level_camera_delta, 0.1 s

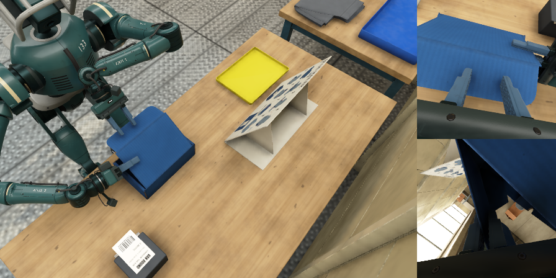R -224 961 500, 74 11 66, -45 81 37, 8. L -257 916 606, 50 74 -44, -66 -1 -75, 45. Base. Camera 1873, 2 85 52, 100 -3 0

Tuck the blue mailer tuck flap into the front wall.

R501497499502501501497 L501536499501500501500 B500500500
